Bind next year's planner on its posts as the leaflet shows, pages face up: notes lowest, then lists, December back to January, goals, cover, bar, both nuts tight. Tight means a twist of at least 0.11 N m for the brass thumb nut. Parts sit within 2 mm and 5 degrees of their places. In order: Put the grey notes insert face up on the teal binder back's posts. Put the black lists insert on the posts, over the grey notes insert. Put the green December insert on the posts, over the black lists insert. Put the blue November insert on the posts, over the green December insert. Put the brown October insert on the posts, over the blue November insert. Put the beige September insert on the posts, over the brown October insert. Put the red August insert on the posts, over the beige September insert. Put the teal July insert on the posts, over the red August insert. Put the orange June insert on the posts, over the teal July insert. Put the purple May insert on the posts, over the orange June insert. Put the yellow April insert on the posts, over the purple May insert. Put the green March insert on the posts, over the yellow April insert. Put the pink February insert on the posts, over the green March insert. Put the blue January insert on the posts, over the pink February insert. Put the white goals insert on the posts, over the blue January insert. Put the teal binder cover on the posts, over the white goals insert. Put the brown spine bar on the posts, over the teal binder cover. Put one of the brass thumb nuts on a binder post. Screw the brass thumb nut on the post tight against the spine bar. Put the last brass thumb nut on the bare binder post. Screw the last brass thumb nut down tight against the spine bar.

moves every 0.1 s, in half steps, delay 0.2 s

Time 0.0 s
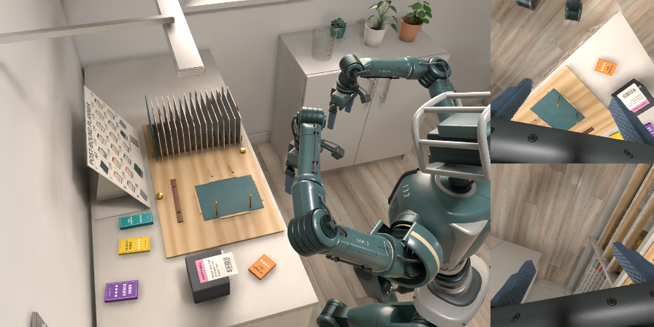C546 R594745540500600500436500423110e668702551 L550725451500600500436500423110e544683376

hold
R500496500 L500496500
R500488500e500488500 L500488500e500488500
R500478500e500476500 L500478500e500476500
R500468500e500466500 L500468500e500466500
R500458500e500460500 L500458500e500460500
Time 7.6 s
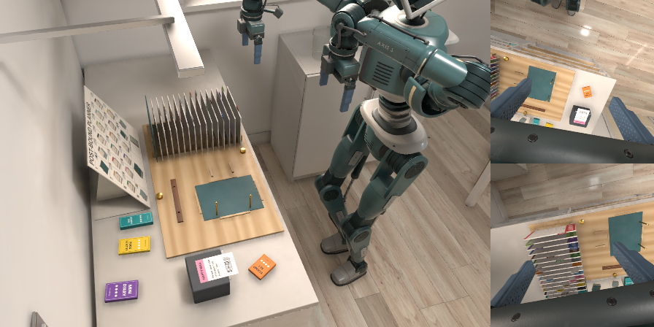C546 R513695565500600500535500406110e541652634 L568675481500600500535500406110e629633439

B511463543
B511464541
B510465540
B510466539
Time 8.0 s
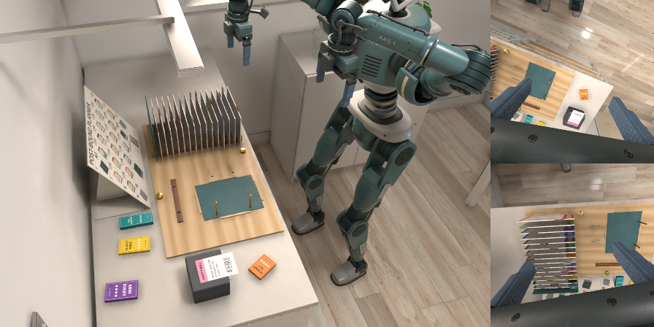C546 R502695562500600500546500411110e522652633 L567675486500600500546500411110e634633451

B510467538
B509468536
B509470534
B508471533
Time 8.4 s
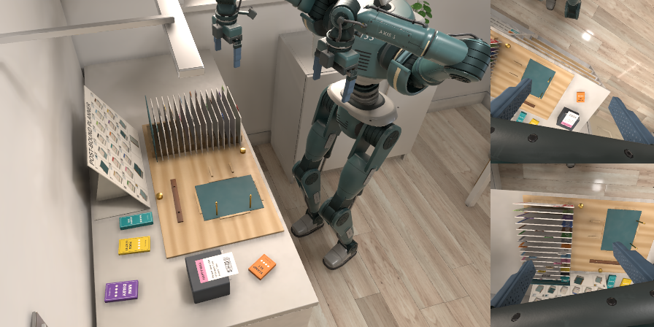C546 R494695558500600500556500417110e505652631 L566675490500600500556500417110e636633463

B508473532
B508474530
B507476528
B506477526
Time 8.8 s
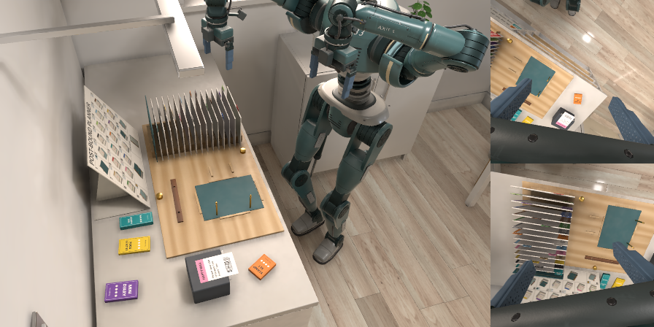C546 R487695554500600500563500423110e491652628 L566675493500600500563500422110e638633472

B506479524
B506480522
B505482520
B504484518
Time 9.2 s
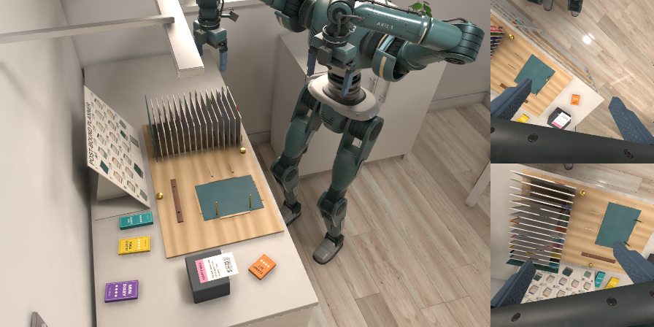C546 R482695550500600500569500427110e481652625 L565675495500600500569500427110e638633480

B504486516
B504487515
B503489512
B502491510
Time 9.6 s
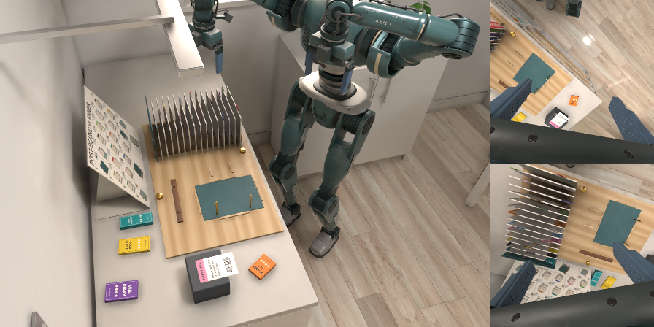C546 R478695548500600500572500431110e474652622 L564675497500600500572500431110e638633485

B502494508
B501496506
B501497503
hold
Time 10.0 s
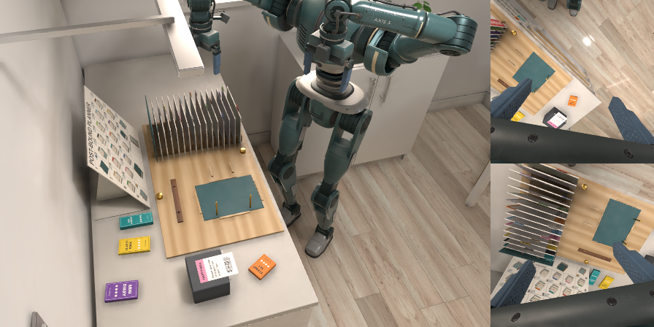C546 R477695546500600500574500433110e470652620 L564675497500600500574500433110e638633488

hold
hold
hold
E499504
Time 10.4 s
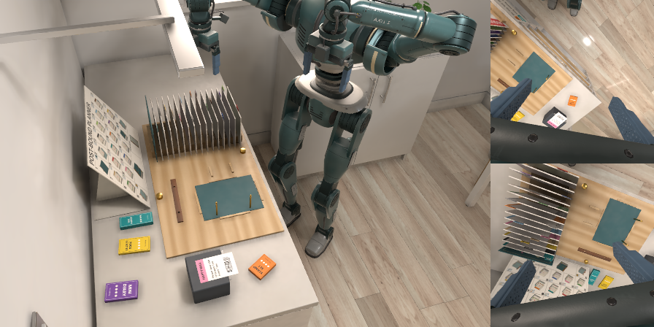C546 R476695546500600500574500433110e470652620 L563675498500600500574500433110e638633488

E493523
E484551
E477573
E477577
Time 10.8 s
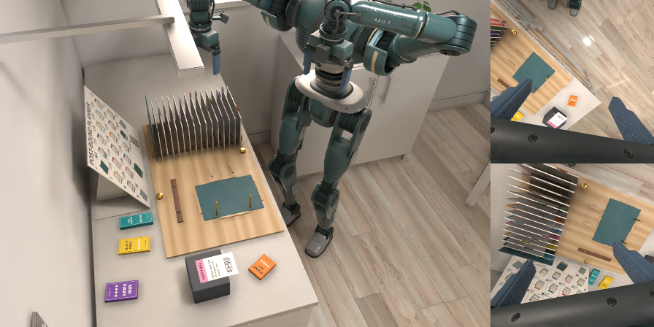C546 R476695546500600500574500433110e470652620 L564675498500600500574500433110e638633488

E483557
hold
hold
hold
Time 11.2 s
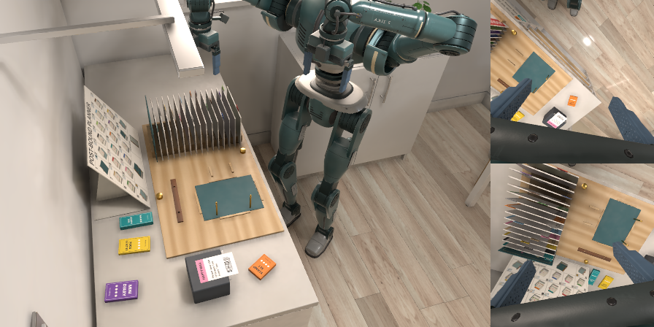C546 R476695546500600500574500433110e470652620 L563675498500600500574500433110e638633488

hold
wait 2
R497504501500502496460 L496512498501496503500
R494512503499506490460 L491530495499490506500
R485522506494514481460 L482556490499482511500
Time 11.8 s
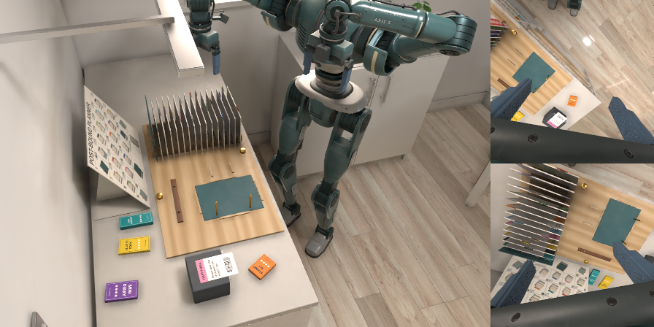C546 R476695546500600500574500433110e470652620 L563675497500600500574501433110e638633488

R480528507493518476460 L475574487499474515500
R476532510493520471460 L470588484499468518500e511528483
R476536510492522468460 L468592483498468520500e508524486
R476536510492522468460 L468590483500468521500
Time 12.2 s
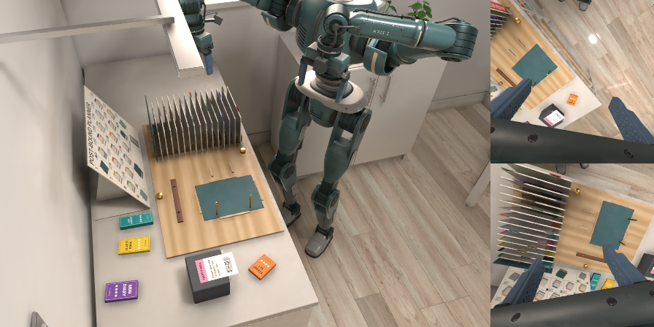C546 R473700547515599495566487426074e468658625 L559687495491600499583507445110e639638485

R476534510492522468460 L466586486501468519500
R477532508492522468460 L465580488504466518500
R475532509492522468460 L465574490507468517500
R475532509489522469466 L461568492509468516500e477518488
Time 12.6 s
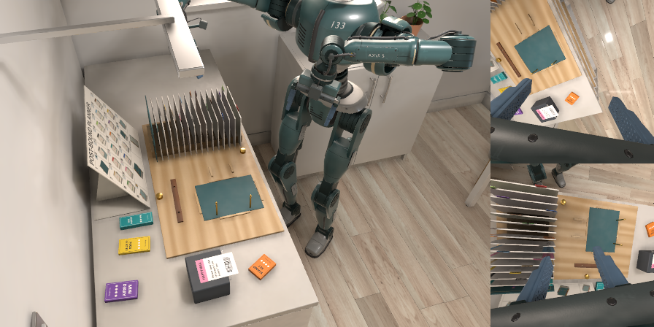C546 R468707549536592486548469418049e466666631 L553706492479598496592519466110e638644481

R475532512491524470500 L460564494512470516500e472516489
R475530516491524470500 L457556495515470515500
R477530522491524470500 L456552497517470514500
R478528529493524471500 L453546499518472512500
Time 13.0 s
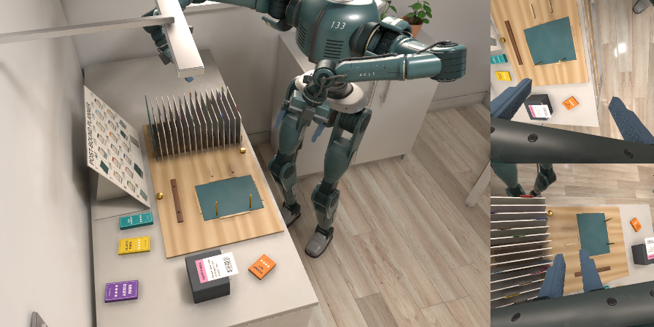C546 R463713551552581473525455414013e465673636 L544721491469595497594531490110e633648478

R477526535495526472500 L451542503520472513500
R478524540495528472500 L450538505523472512500
R480522546494528474500 L450536505525472513500
R480520553494528474500 L451534503525472513500
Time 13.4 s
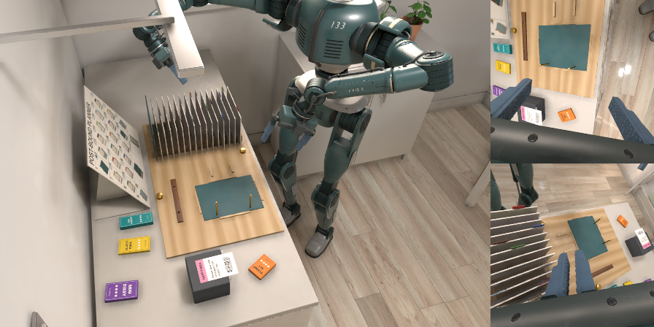C546 R458719558561567458499448415010e467679645 L534730491460592503591539515110e625654476

R481520560495528475500 L451536503523472512500
R483520566495530475500 L449536502523472512500e463528496
R483518570495530475500 L448536504523474512500e465528497
R482518575496530478500 L451534503523474512500e467530498
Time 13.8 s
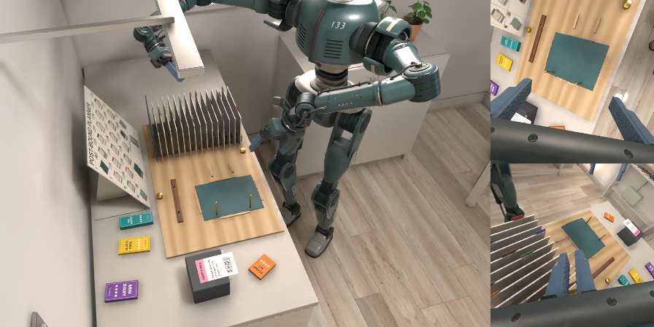C546 R454723569562553443471448420010e471682657 L524738492451586510582542540110e618661474

R482518575498532478500 L452534501525472513500
R484516576500532479500 L458536498525472513500
R486516577501532478500 L464536494525476513500
R486514577502532479500 L475534491526478512500
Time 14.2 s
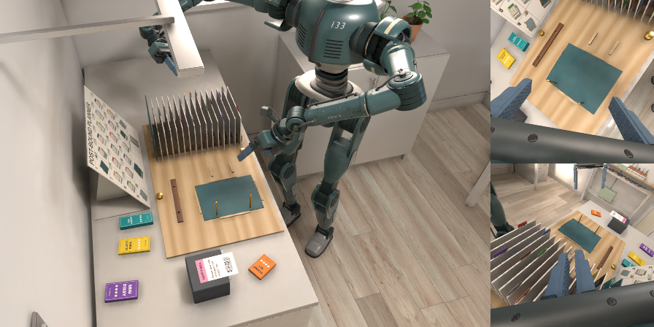C546 R450727585555542428445453431010e478682670 L513746492441579514568539563110e612668474

R488514577503532481500 L484532487528480511500
R487512579505534482500 L497532480531482510500
R489512580505534482500 L507532474531484510500
R490512581507534483500e544488544 L519532469531488510500
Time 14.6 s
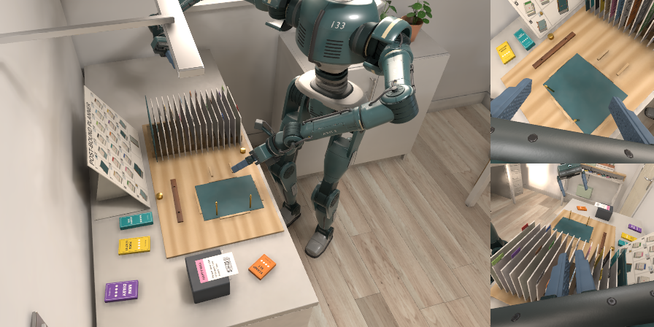C546 R447730601542536417424463446010e486680680 L508753490432571519554529579110e614681473

R490512581509534484500e545492543 L528530465533490511500
R492510573508530486500 L541530458535492512500
R494508562507526488500 L550528454535494512500
R496508546507518492500 L551526457531496510500
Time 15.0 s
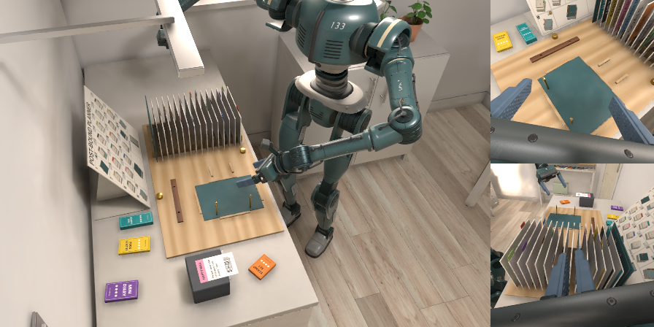C546 R444733618525536410409476465010e495677688 L513759483426560529544512589110e625700475

R496504528505512496500 L545518463527496508500
R498502512 L532512474519498506500
L520510484512500504500
L507504492506500501500
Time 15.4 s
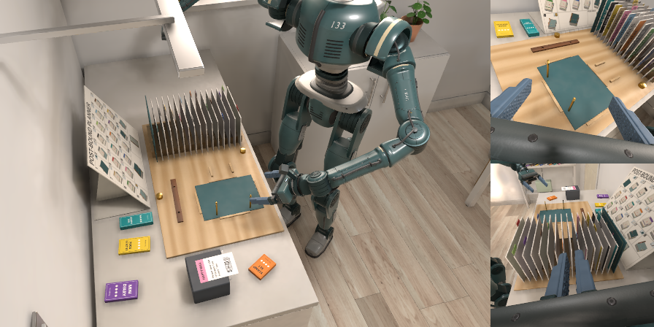C546 R444734627516538409405482476010e499676691 L523764474421548538541495591110e633710478

L502502496
hold
hold
R507508490504500497500
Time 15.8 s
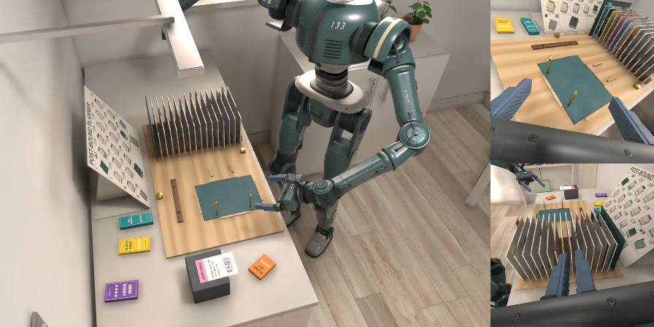C546 R444734627516538409405482476010e499676691 L525765473420546540541492591110e633711479

R517520477509500496500
R531538460516500495500
R542554443524500493500
R550564434530500491500
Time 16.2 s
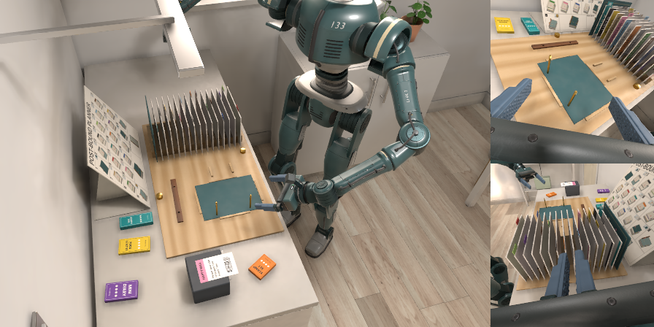C546 R447738622517543411404486475010e499675691 L525765473420546540541492591110e633711479

R550566432530500491500
R545566442523500492500
R533564452516500495500
R519554469
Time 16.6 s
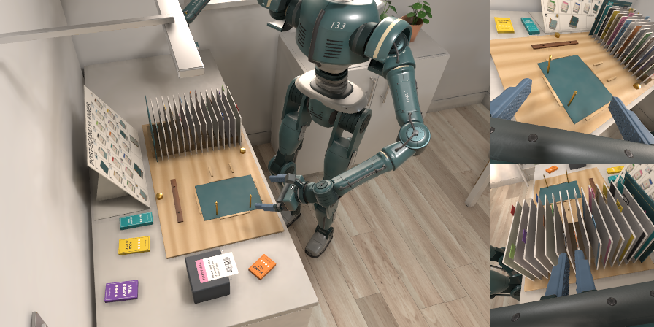C546 R457752609520559422404498473010e495675688 L525765473420546540541492591110e633711479

R509538484503500499500
R502520496
hold
hold
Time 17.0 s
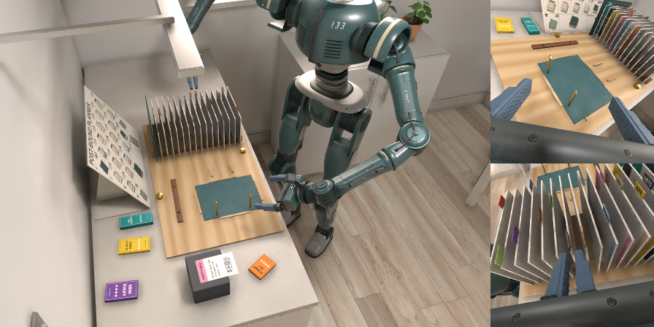C546 R460761604521561424404500473010e490677684 L525765473421546540541492591110e633711479

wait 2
R501506494
R504512488
R507520479503500499500
R509526471
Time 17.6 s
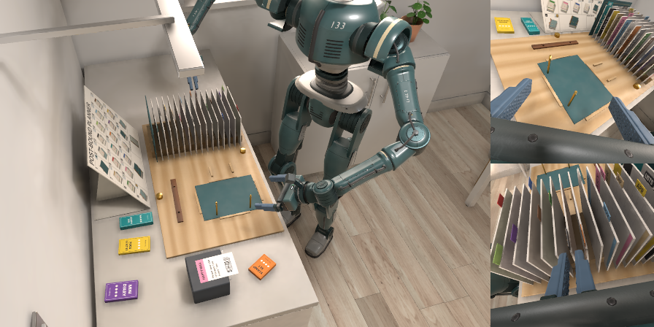C546 R460762604521561424404500473010e490678684 L525765473420546540541492591110e633711479

R508524473
R506518481
R503508490
hold
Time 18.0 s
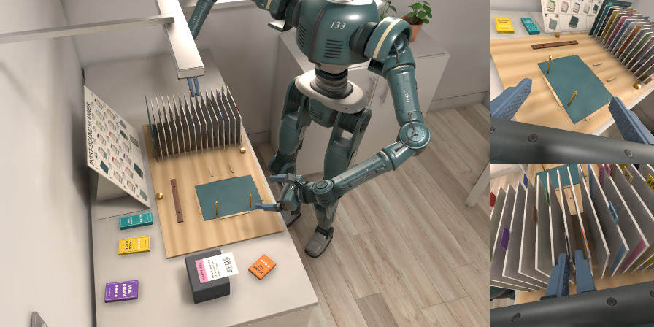C546 R462766598521562425404500473010e486680680 L525765473421546540541492591110e633711479

R500500500
R500500500500500500490
hold
hold
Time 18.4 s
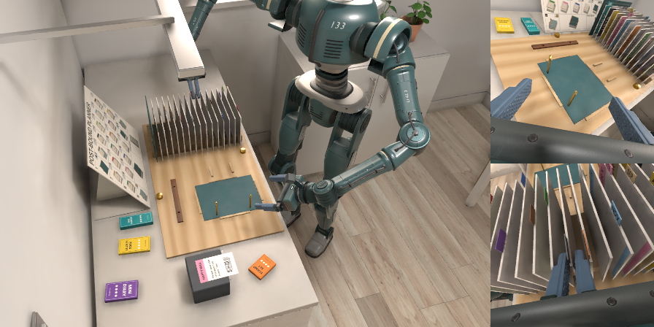C546 R462767598521562425404500473007e486680680 L525765473420546540541492591110e633711479

hold
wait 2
R499484497496500500500
R500462496492500498500
R500430496488500496500
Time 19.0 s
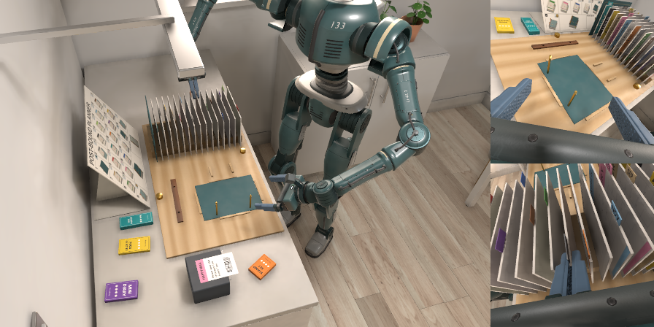C546 R462766597521561424404500473003e486680680 L525765473421546540541492591110e633711479

R503404495484500496500
R504388493480500496500
R502382492478500495500e541488534
R500380491479500493500
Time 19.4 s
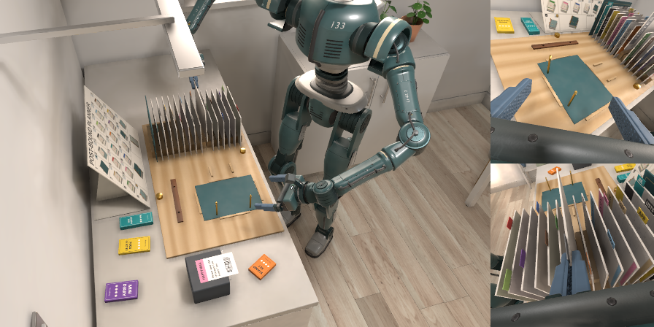C546 R462748596522553418404500473003e493675686 L525765473420546540541492591110e633711479

R502380492479500493500
R503386486480500491500
R502394476480502491500
R502410458483504489500
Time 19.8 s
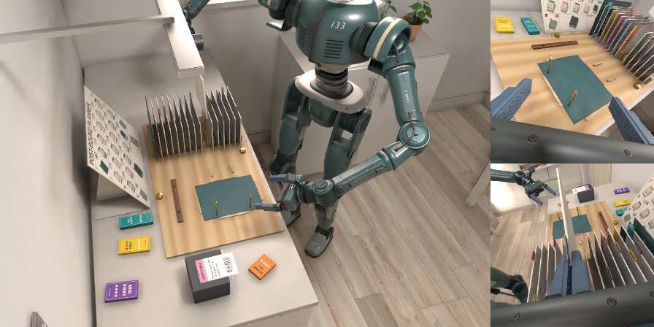C546 R463723594525539411404501474003e500673691 L525765473420546540541492591110e633711479

R505426441486506483500
R505446419489508478500
R505462403492510477500
R507472390493512476500
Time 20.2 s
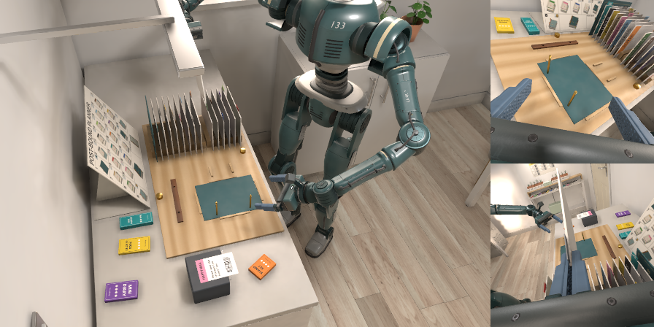C546 R463707583525527407403509477003e497674690 L525765473420546540541492591110e633711479

R506476387494512474500
R507478386495512472500
R505480385495514472500
R505480385495514472500
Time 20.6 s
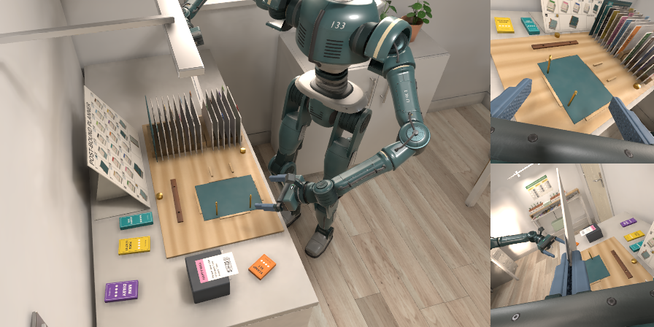C546 R465701559522519404405527484003e485678679 L525765473421546540541492591110e633711479

R505480386494512474500
R505478386494512474500
R505480386494514474500
R508484393494514474500
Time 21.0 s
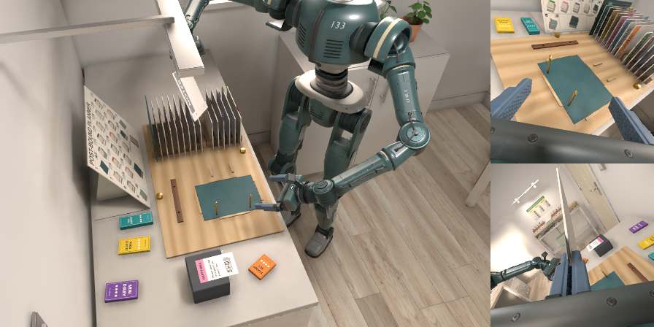C546 R467697535516512402411545491003e474684663 L525765473421546540541492591110e633711479

R510492401495514472500
R514502415495516472500
R519512424494516474500
R523522437494518477500
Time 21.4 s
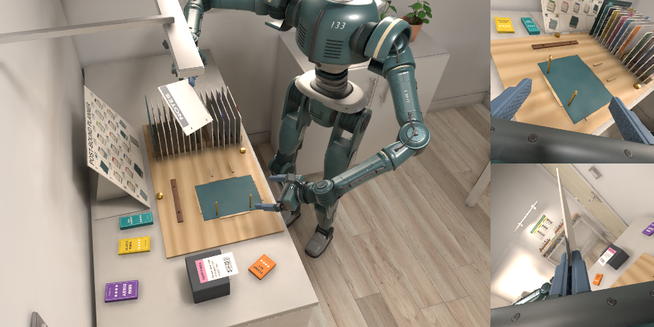C546 R469695514508506400422562497003e467687645 L525765473421546540541492591110e633711479

R527532446494518477500e504566446
R534542459494518477500
R539552471494518474500
R541558483493520476500
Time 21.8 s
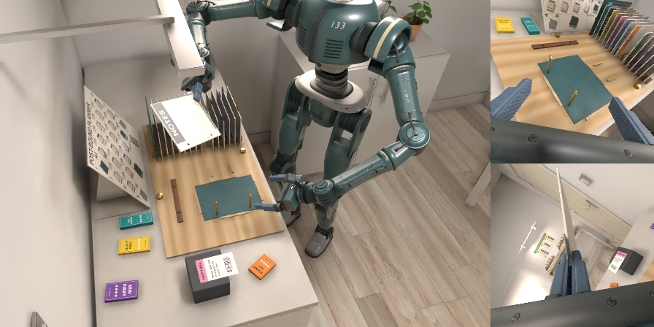C546 R475701503496502400434575504003e468699633 L525765473421546540541492591110e633711479

R544568494494520477500
R549576506494522477500
R553584515494522477500
R557590521494522478500
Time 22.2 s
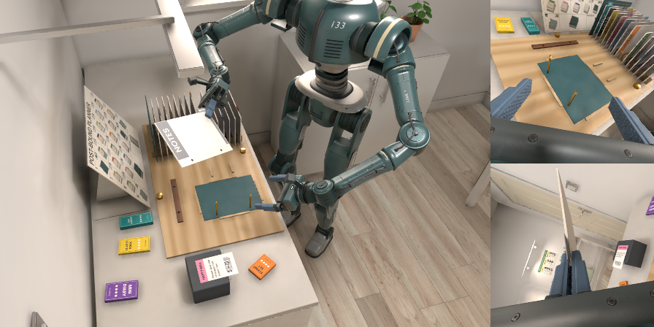C546 R484715501481500402450586510003e476720628 L525765473421546540541492591110e633711479

R556594526494522478500e580590507
R558594527494522477500
R558594527494524477500
R559594525494524477500
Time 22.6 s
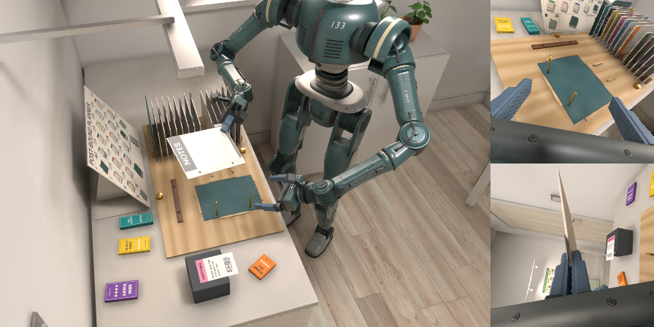C546 R495734506465501406467593513003e493739630 L525765473421546540541492591110e633711479

R559596525496522478500
R556596526496522478500
R553594524495520479500e579532502
R542582516495516484500e558520493
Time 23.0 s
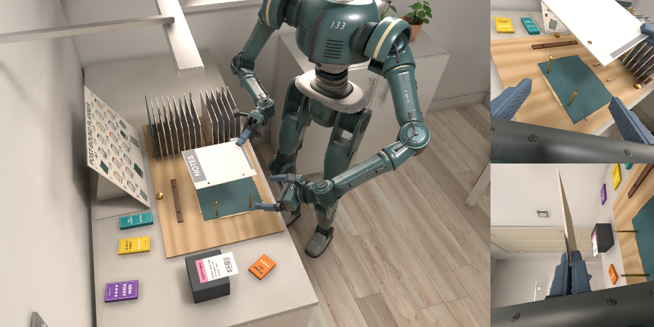C546 R507755512449505414486598514003e514751632 L525765473421546540541492591110e633711479

R528568504497510489500
R514552496
R504534493501502498500
R498516495
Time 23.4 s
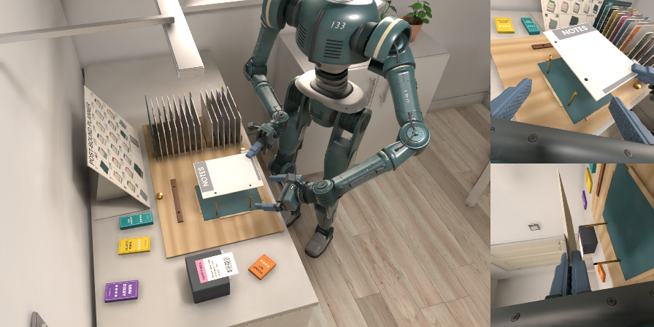C546 R514770513443508418496599513003e523754630 L525765473420546540541492591110e633711479

hold
hold
hold
R501504498497500501500
R503508495
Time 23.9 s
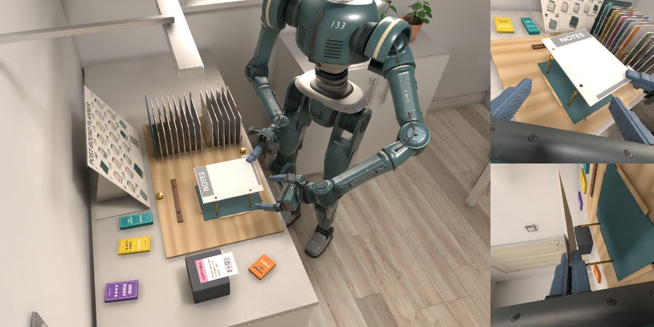C546 R514772513442509419497599513003e524755629 L525765473421546540541492591110e633711479

R505512491497502501500
R505512491496502500500
R503510495
hold
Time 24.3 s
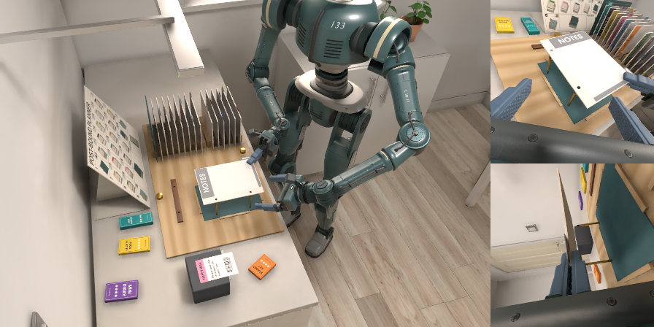C546 R514774511442507419497599511003e525755626 L525765473421546540541492591110e633711479

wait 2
R500500500500500500500
R502502501
R502504501
R500508500
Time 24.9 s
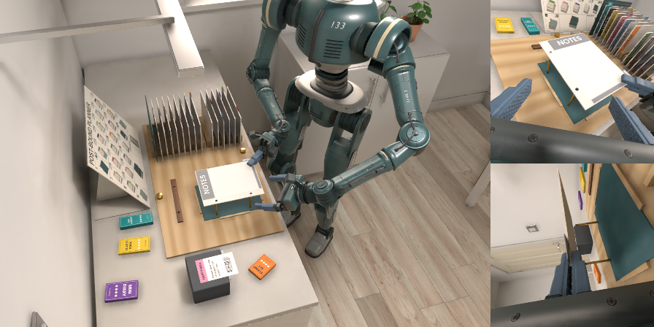C546 R515775511442507419497599511003e525755626 L525765473421546540541492591110e633711479

R500510500
R500510500
R499510502
R499512502
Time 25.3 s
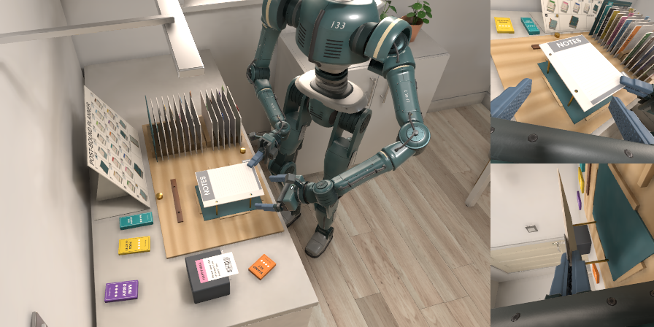C546 R515777511442507419497599510003e525755626 L525765473421546540541492591110e633711479

R500512500
hold
R500500500500500500500
hold
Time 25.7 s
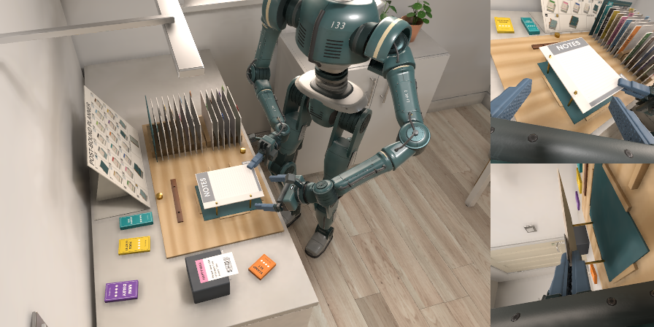C546 R515778511442507419497599511003e526755625 L525765473421546540541492591110e633711479

hold
R498502499504500502500
R499506497508500502500
R501508498512500504500
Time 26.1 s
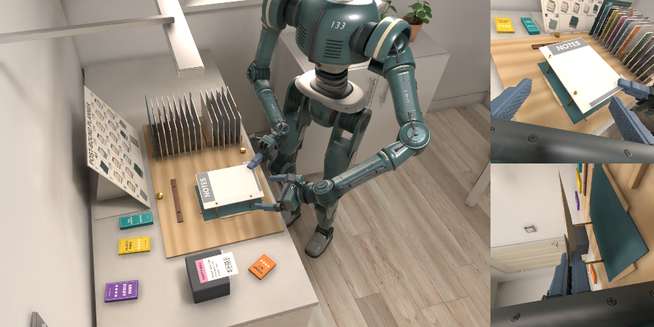C546 R515779511442508419497599512003e526755625 L525765473420546540541492591110e633711479

R503508499512500504500
R501508498510500503500
R501506498508500502540
R501504498506500501540
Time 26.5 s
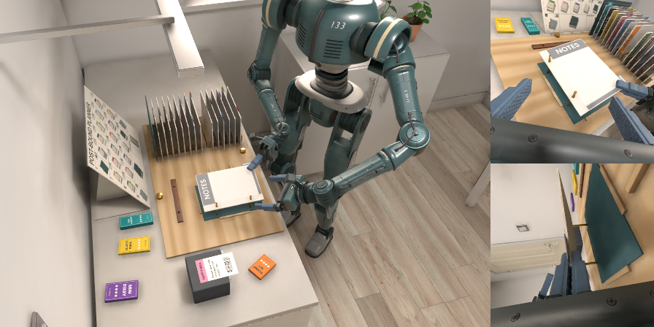C546 R515780511441513420495598520003e526755625 L525765473420546540541492591110e633711479

R501502498502500501540
R500500500500500500540
R500500500500500500540
R500500500500500500540
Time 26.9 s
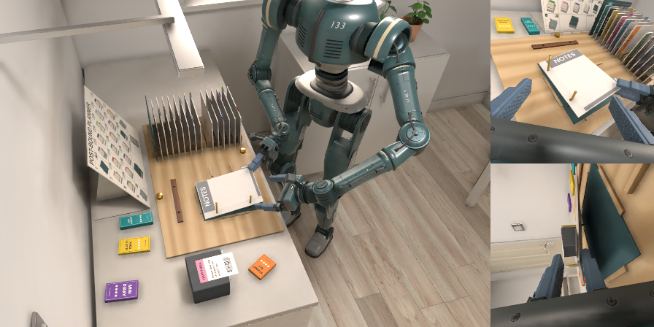C546 R515781510441515420494597522039e527755625 L525765473420546540541492591110e633711479

R500500500500500500540
R500500500500500500540
R500500500500500500534
hold
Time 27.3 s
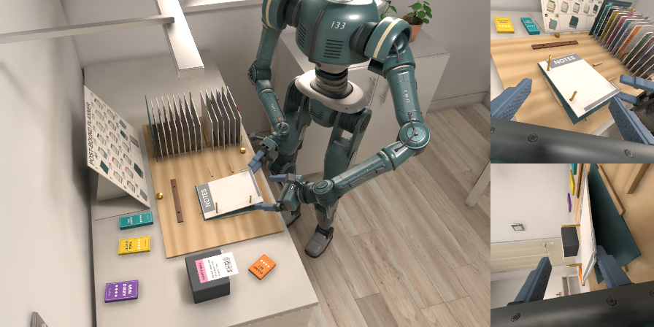C546 R515781510441515420494597522071e527755625 L525765473420546540541492591110e633711479

hold
hold
hold
hold
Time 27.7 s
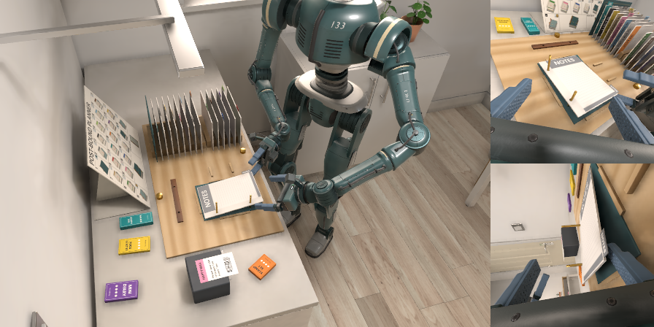C546 R515781510441515420494597522096e527755625 L525765473420546540541492591110e633711479

Re488498496
Re475494491
Re470492488
R503498506e473492495
R515496522
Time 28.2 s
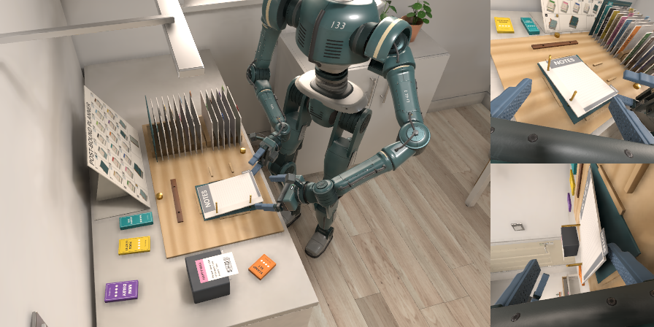C546 R515781510441515420494597522096e523754623 L525765473421546540541492591110e633711479

R528492540
R539490553
R538484548499498502500
R520476522499494502500e502500530
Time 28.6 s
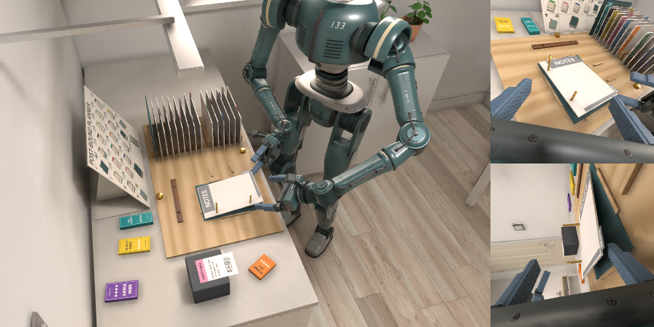C546 R519780516441515420494597523096e522754629 L525765473420546540541492591110e633711479

R499460493498486504500
R487436470498476504500
R483412459495468504460
R483400456495462504460
